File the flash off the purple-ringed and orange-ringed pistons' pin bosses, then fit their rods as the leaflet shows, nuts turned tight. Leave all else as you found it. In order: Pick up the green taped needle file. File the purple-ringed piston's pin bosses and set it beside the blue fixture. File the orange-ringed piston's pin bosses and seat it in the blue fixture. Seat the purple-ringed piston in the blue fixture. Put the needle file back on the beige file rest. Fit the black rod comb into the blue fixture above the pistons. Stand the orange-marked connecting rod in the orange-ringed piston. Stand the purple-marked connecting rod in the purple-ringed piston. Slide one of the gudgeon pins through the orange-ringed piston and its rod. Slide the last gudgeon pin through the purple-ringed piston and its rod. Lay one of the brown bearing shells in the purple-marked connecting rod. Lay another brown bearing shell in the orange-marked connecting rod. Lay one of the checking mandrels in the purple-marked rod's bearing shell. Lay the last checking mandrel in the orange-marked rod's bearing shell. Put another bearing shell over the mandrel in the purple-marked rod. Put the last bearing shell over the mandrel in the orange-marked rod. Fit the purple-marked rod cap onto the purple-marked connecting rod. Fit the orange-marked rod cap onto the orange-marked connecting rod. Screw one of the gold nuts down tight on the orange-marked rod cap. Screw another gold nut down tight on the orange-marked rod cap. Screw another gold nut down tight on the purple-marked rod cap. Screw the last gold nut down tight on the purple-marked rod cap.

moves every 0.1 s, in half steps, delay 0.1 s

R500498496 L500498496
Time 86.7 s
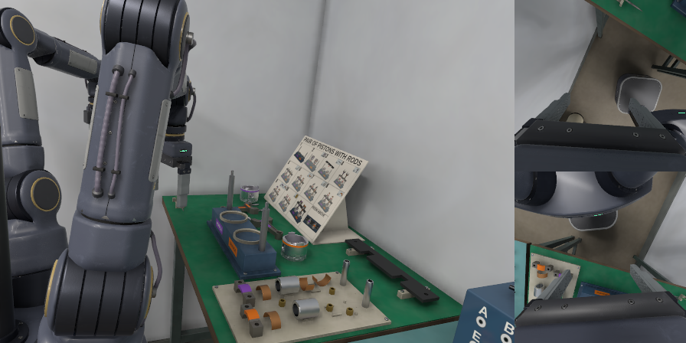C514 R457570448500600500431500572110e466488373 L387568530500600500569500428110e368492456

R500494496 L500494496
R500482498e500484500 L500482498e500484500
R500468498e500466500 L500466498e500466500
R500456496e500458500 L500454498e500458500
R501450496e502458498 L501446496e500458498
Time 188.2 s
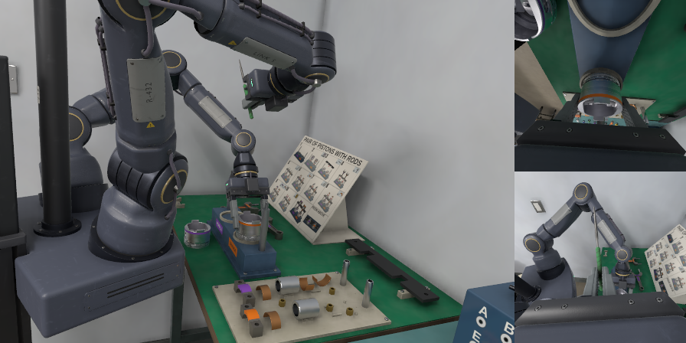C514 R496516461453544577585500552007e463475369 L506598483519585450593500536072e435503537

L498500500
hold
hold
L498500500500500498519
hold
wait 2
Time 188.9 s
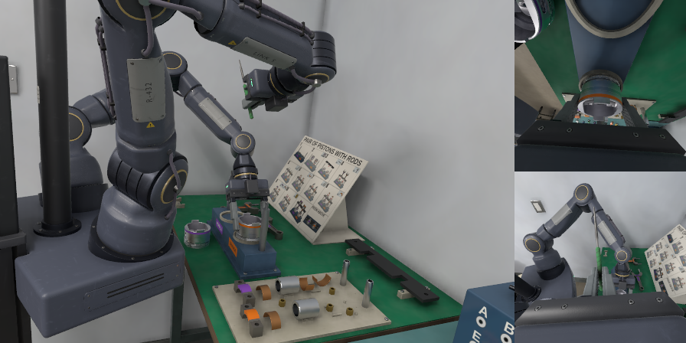C514 R496516461453544577585500552007e463475369 L506599483520584450593500536073e435504537

L496498500
hold
L498482500
L498454500
L483438506506500503500
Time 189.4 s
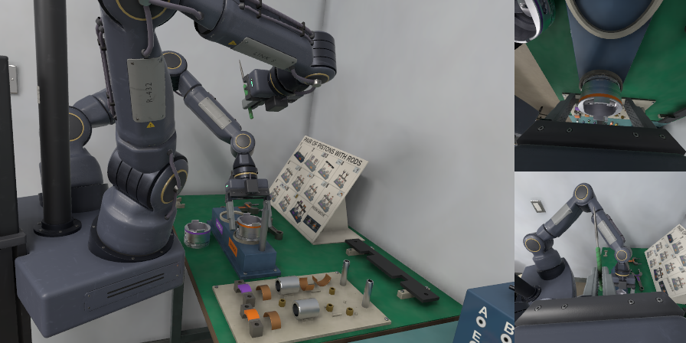C514 R496516461453544577585500552007e463475369 L506598483520584450593500536091e434503537

L456440518515500506500
L431456529523500509500
L414478537530502510500e448434468
L407498542534502512500e453442466
L403516544536500514500e464450458
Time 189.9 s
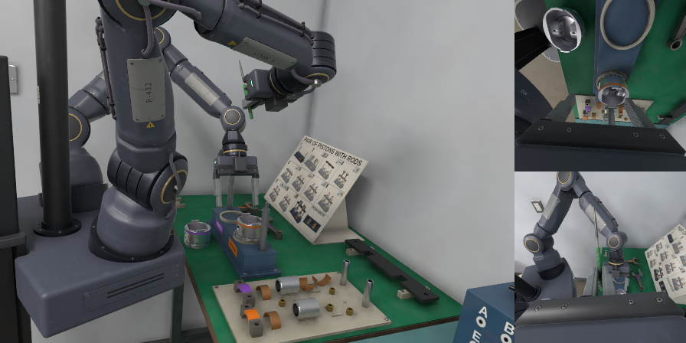C514 R496516461453544577585500552007e463475369 L493585489514592464593499536091e423486530

L408536542536500516500e486462453
L422556536536500514500e512480454
L439564528530500512500
L460558517519500508500
L477542509511500505500
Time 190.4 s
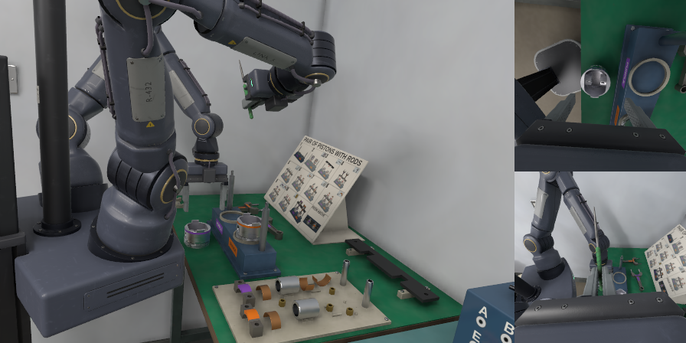C514 R496516461453544577585500552007e463475369 L471596499502600495593500536091e421478519

L490518503
hold
hold
L498518498
L498540496
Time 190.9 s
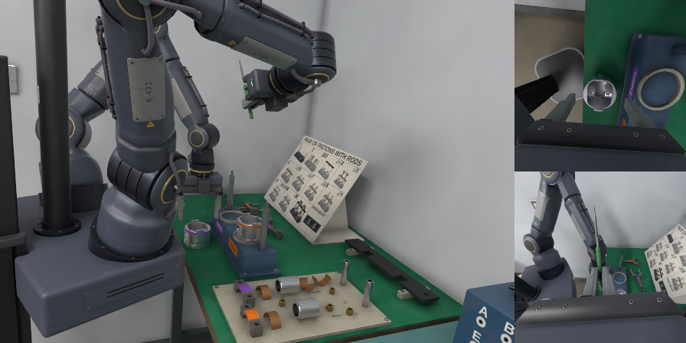C514 R496516461453544577585500552007e463475369 L468602500500600500593500536091e425479516

L498548496
L498544500
L498532500
L498522498
L498510498
